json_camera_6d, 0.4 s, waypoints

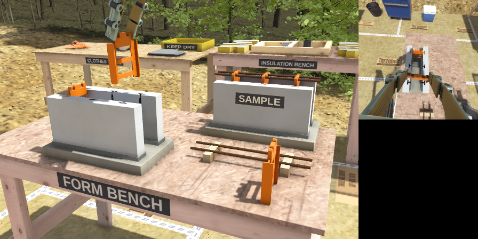R -164 -261 983, -34 79 50, 51 -29 81, 74. Base. Camera 1185, -3 -94 -33
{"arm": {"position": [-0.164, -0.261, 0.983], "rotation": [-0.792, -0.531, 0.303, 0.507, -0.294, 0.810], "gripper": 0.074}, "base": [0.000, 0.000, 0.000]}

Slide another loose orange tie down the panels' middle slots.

{"arm": {"position": [-0.234, -0.248, 1.022], "rotation": [-0.814, -0.535, 0.225, 0.435, -0.307, 0.846], "gripper": 0.062}, "base": [0.000, 0.000, 0.000]}
